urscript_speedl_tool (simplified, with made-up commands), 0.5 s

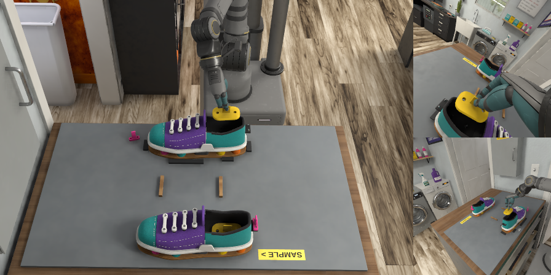R 62 945 960, 28 96 -2, -5 -1 -100, 0, tips 13 35 104, 14 45 105, 6 38 53. Base. Camera 1997, 1 75 67, 100 -1 0

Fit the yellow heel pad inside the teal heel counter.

speedl(in_tool([-0.002, -0.002, 0.000, 0.00, 0.00, -0.02]), a=5)
rq_move(255)
set_thumb([0.000, 0.000, 0.000])
set_index([0.000, 0.000, 0.000])
set_middle([0.000, 0.000, 0.000])
set_base([0.000, 0.000, 0.000])
